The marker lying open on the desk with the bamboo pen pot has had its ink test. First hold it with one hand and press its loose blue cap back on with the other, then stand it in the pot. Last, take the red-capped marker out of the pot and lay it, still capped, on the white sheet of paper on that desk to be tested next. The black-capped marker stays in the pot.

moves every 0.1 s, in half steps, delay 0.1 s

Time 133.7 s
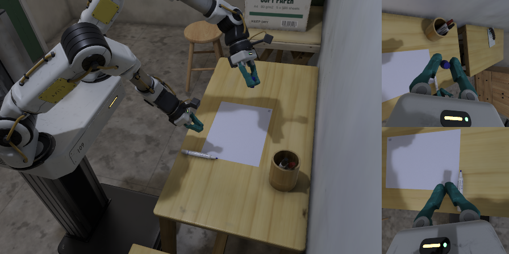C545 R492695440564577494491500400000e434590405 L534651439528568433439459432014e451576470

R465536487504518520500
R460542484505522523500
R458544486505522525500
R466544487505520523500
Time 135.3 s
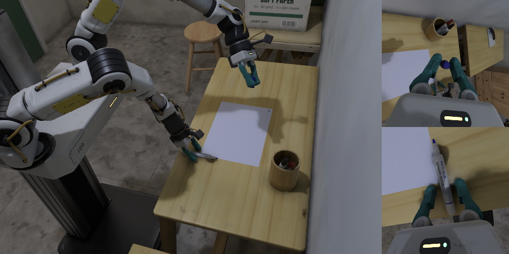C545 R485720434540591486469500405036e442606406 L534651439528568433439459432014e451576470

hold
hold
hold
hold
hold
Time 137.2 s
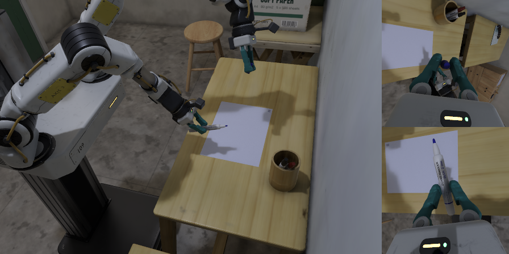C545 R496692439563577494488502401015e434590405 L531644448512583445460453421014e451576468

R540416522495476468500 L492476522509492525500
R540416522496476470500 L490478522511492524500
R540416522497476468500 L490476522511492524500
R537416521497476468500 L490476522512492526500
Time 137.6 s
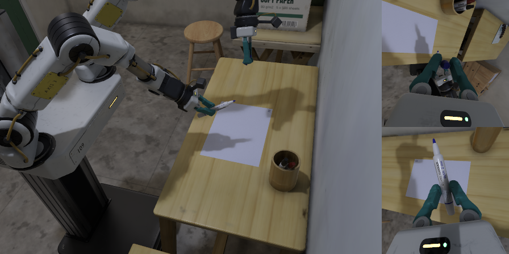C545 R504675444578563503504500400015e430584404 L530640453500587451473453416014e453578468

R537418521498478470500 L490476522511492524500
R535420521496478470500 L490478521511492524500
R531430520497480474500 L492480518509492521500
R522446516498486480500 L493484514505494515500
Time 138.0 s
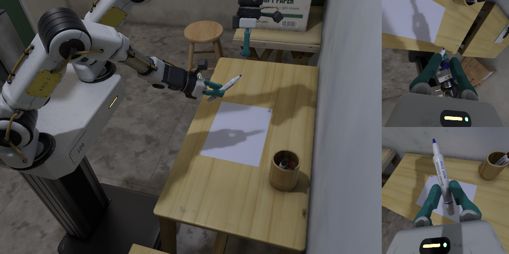C545 R511660449588546515519495402015e427580402 L529635457488590457486456411014e456581468

R514464509499490486500 L495488507504498509500
R505480503 L497494503
L496498501500500502500
hold
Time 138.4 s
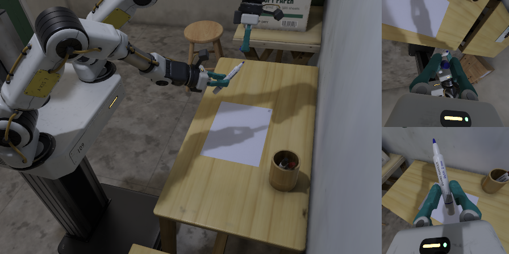C545 R514654450590539520524492403015e426579401 L529634459483590459490457410014e459584469

L496498499
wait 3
R497498497 L497498497
hold
hold
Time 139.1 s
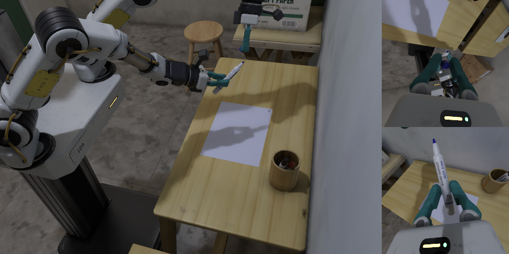C545 R514654450590539520524493403015e426579401 L529634459483589459491457410014e459584469

hold
L501502494
L504506489502500500500
L508514482
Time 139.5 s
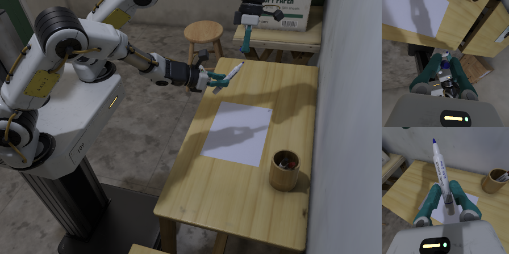C545 R514654450590539520524492403015e426579401 L529634458483590459491457410014e459584469

L512518479502502498500
L508520480501502496500
L501518484
L489514488
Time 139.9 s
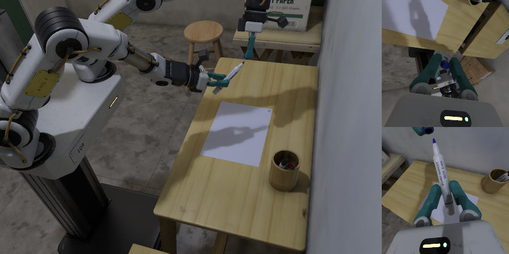C545 R514654450590539520524493403015e426579401 L531638455483590460489458410014e461587467

L484512491
L482512494
L482512494
L483512496
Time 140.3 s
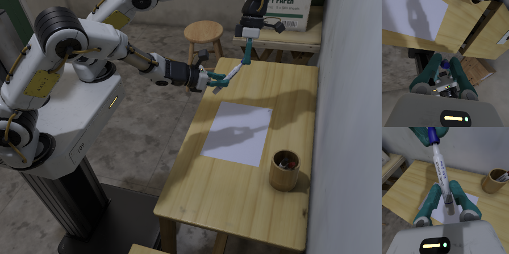C545 R514654450590539520524492403015e426579401 L529641453484590460489458410014e459585466

L481512496
L482512494
L482510494
L484512493
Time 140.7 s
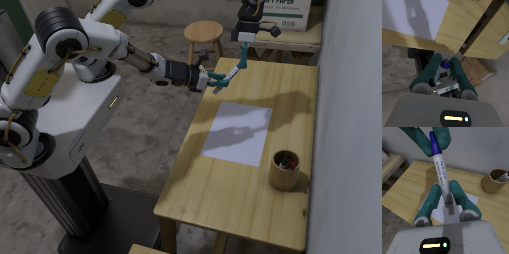C545 R514654450590539520524493403015e426579401 L526644453484590460489458410014e457582465

L484514493
L484514491
L484512493
L486510493
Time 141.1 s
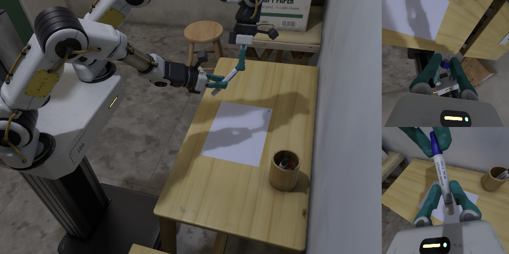C545 R513655450589540520525493403015e426579401 L525645452485591460489458410014e456581464

hold
hold
L491506496
L495502497
L500498498
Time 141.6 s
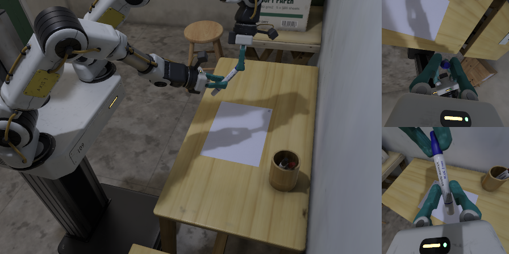C545 R513655450589541520525493403015e426578401 L525645452485591460489459410014e455581464

L502496500
L502494502
L502492502
L502492502
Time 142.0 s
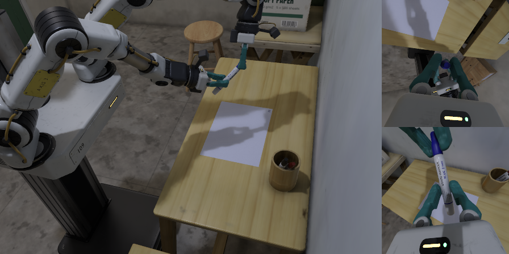C545 R514654450590539520525493403015e426579401 L526644452484590460489458410014e456582464

hold
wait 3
L500494500
hold
hold
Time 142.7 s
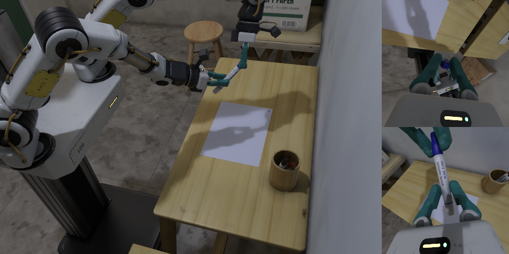C545 R514654450590539520525492403015e426579401 L526644452484590460489458410014e457583465

hold
R493502497500500500525
hold
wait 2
R496498499
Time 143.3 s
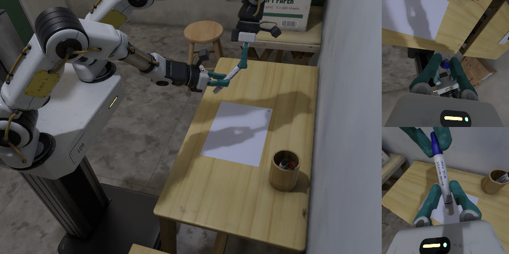C545 R514654450590539520525492403021e426579401 L527644453484590460489458410014e457583465

hold
R491496498
R483494496
R467494491 L499498494502498498500
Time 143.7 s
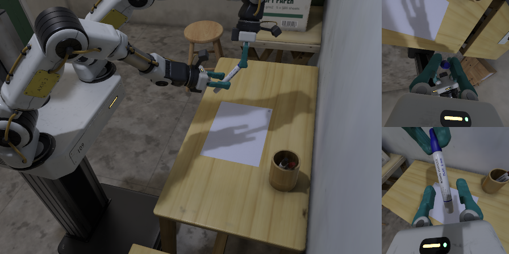C545 R513654450590539520525492403040e426579401 L527643453484590460489458410014e457583465

R453492481500502502500 L505500487501496494500
R456498464503508503500 L515504472499492484500
R475510440508514509500 L525510456499488476500
R502526416513522512500e505500468 L535514441499484467500
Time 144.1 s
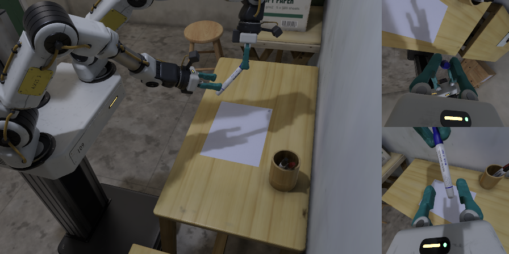C545 R506653447590540519523493403040e421574400 L528644450489591460490459410014e456582464

R525534398515526515500 L542514436498480464500
R535542388516530517500 L543514434498478462500
R537540386516530519500 L543514434498480462500
R535540388516532519500 L541512434498480462500
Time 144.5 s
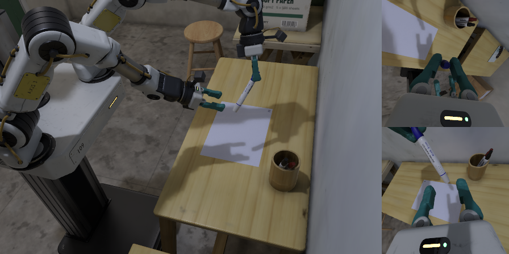C545 R510659429588547508507504400040e424575393 L536647439513590459492460409014e453580459

R537540386518532519500 L541512434498480462500
R537542388518532517500 L542512436498478462500
R535542388516530517500 L542512436498480462500
R534540391516530519500 L542510436498480462500
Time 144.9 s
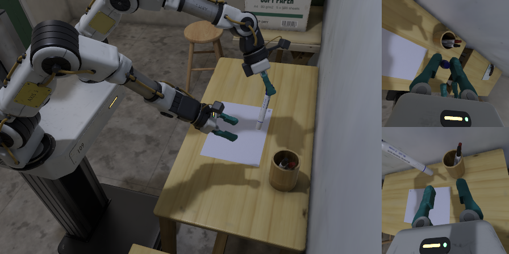C545 R518668407582557496484515402040e428579387 L545651427540583462494461408014e451580453

R534538392516528517500 L540510438498480462500
R528530412513524514500 L532508450499482467500
R519522435510518510500 L523506464499486476500
R511510463506510507500 L512500479499492484500
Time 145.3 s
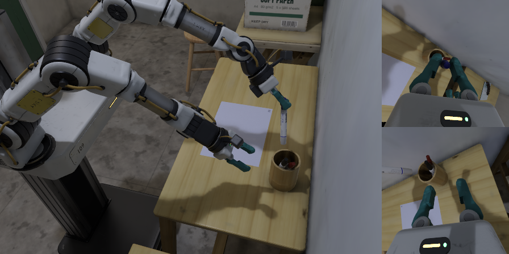C545 R526676386573567488465522409040e433585383 L553653415562571468497462408014e451584447

hold
R498498498500502500500
L498498500
hold
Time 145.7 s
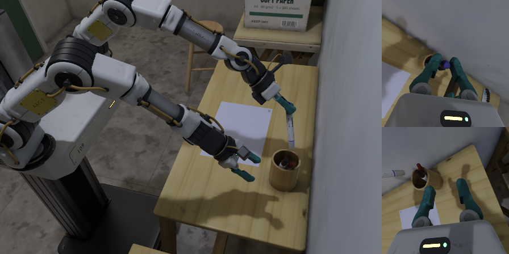C545 R527677382570570487460524412040e434587384 L555654413568567470497461408014e451585446

hold
L498508500
L500522502
L502542502502500498500
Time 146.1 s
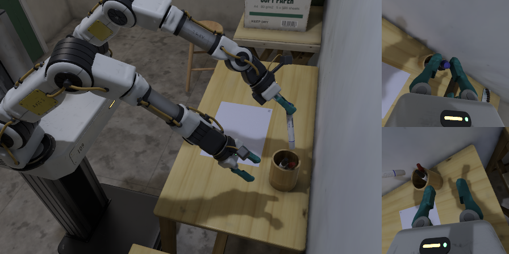C545 R527677382570570486459524412040e434587384 L555654412568567470497461408014e451585446

L507556503
L504566499501500496500
L503568497501498496500
L501566496
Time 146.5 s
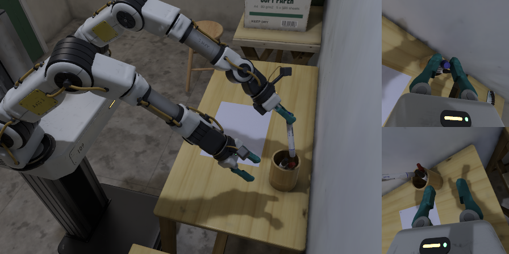C545 R527677382570570486459524412040e434587384 L557663412569566471497462407014e457590448

L498566492
L498566490
L497564488e531550510
L498558490e521546504
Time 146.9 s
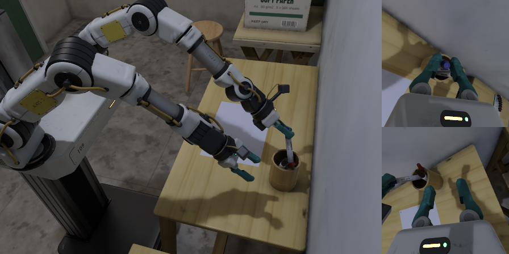C545 R527677382570570486459524412040e434587384 L557678411570565472498463407014e464597453

L496548491e519542502
L495532495
R498498500 L496518499500500500516
hold
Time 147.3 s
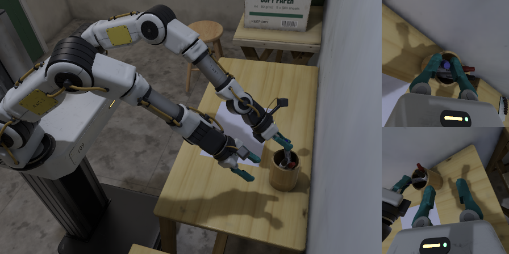C545 R527677382570570486459524412040e434586384 L557688409570565472497463407014e468605454

L498500498
hold
hold
hold
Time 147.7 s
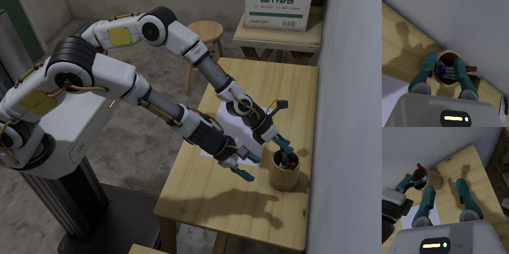C545 R527678382570570486459524412040e434587384 L557689409570565472497463407030e468606454

hold
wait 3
L499498504
hold
hold
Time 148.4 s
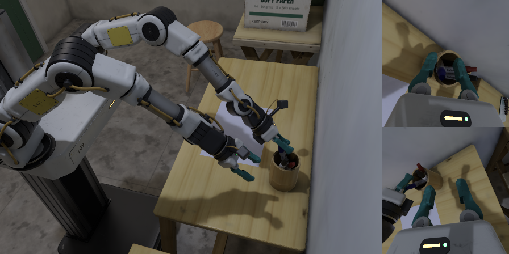C545 R527678382570570486459524412040e434587384 L557689409570565472497463407030e468606454

L496500501
hold
L496498501
R503500503500500500490 L497492503
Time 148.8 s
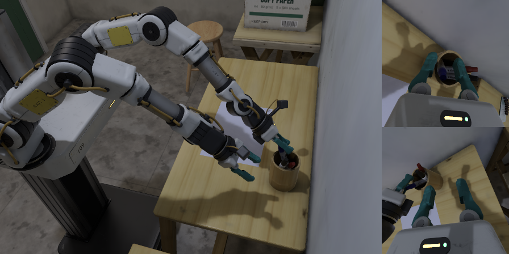C545 R527678382570570486459524412040e434587384 L557690409570565472497463407030e468606455

R512500508502500498500 L495484507
R530504518505498495500 L495468513
R553508528510498492500 L494448520
R569510536512496491500 L503436534500502500500
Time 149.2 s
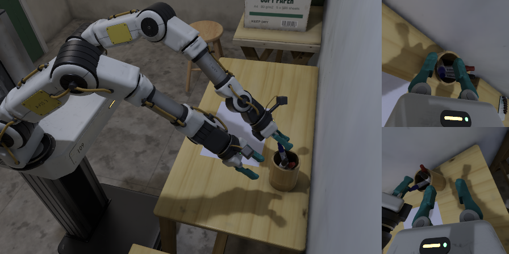C545 R532678384572569488460526412030e435589385 L557685411570565472497463407030e467603456

R573510537512496491500 L515440552
R565508535510498492500 L530454571498502502500
R547504529509498492500 L539472588497502503500
R528498518 L538484584
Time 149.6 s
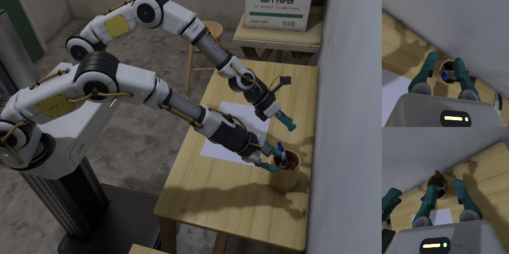C545 R545681391575566495463535414030e442599391 L561675421569566470496462407030e465596461

R512496508 L528490564498502500500
R503494503502500498500 L516492535
hold
L499498504
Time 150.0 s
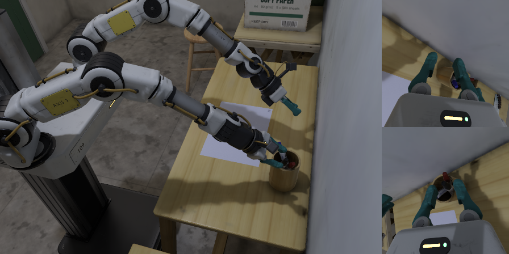C545 R548681393576565496464537414030e443603396 L566674433569566469495461408030e467597469

R495500497
hold
hold
hold
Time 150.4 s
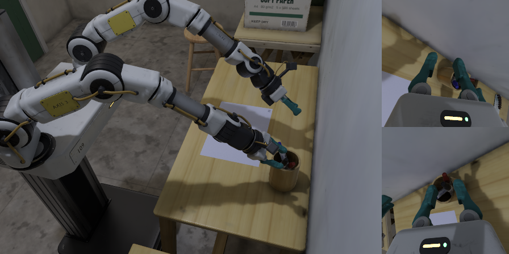C545 R548681393576565496464537414030e443603395 L566674433569566469496461408030e467597469

hold
hold
L495498497
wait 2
L498496498
hold
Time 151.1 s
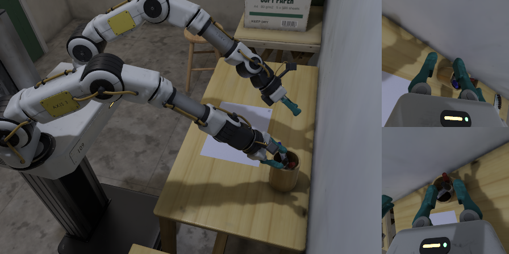C545 R548681393576565496464537414030e443603395 L566674433569566469496461408030e467597469

R496502499
R501512494500502500500e504522528
R511514494e506542558
R524516499498502498500e506562566
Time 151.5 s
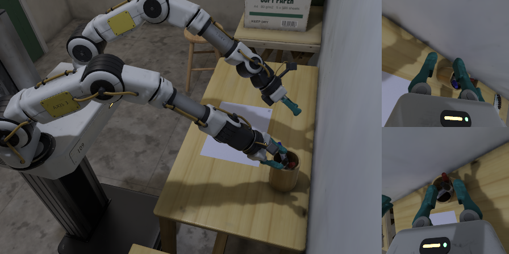C545 R548682392576565496464537415030e443604396 L566674432569566469496461408030e467597469

R529520504e510576547
R529528502
R525526501500502498500
R516520501
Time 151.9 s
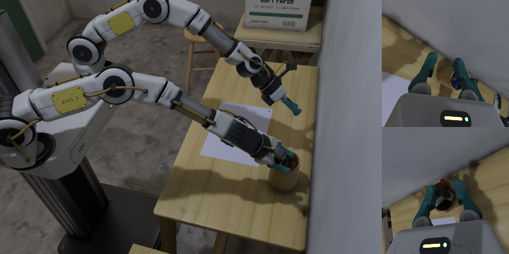C545 R553686392576565495463536415030e445617406 L566674433569566469496461408030e467597469

R509512502
hold
hold
hold
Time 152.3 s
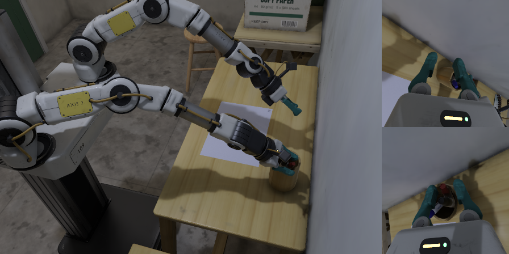C545 R557690393576564494462536415030e445625406 L566674432569566469496461408030e467597469

R496498499500500500470
hold
hold
R496496499
hold
